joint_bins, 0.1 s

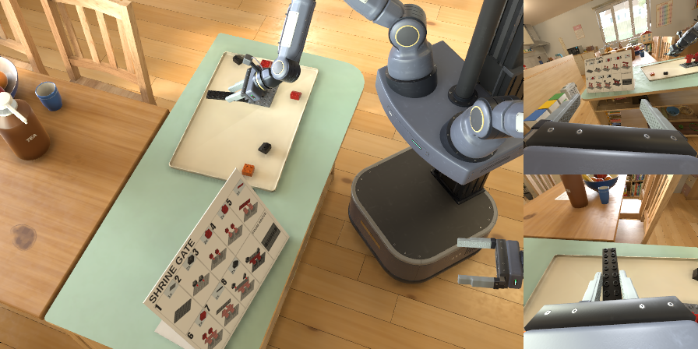R joints 36 47 35 106 48 -60 119, 588 -373 848, 64 -49 -58, -61 -79 0, 31. L joints 70 25 1 95 65 89 22, 385 480 986, 78 -61 -16, -62 -71 -33, 110. Torso joints 458. Base. Camera 979 804 2220, -20 -52 -83, -89 46 -7

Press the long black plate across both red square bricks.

148 119 131 137 101 156 129 0 128 128 128 128 128 128 128 255 128 128 128 128
